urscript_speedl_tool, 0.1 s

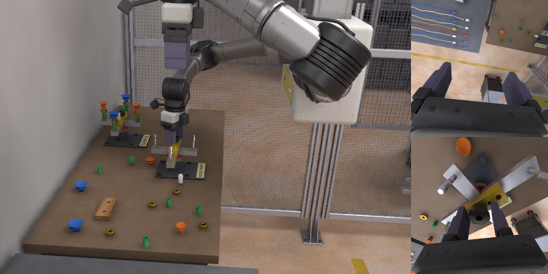R -84 613 1392, 0 100 0, 51 0 86, 41. L -46 205 864, 0 100 0, 4 0 100, 94. Base. Camera 1592, 1 40 92, 100 -4 0

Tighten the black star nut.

speedl(in_tool([0.000, 0.000, 0.000, 0.00, 0.00, -2.25]), a=5) # right
rq_move(144) # right
speedl(in_tool([0.000, 0.000, 0.000, 0.00, 0.00, 0.00]), a=5) # left
rq_move(0) # left
set_base([0.000, 0.000, 0.00])
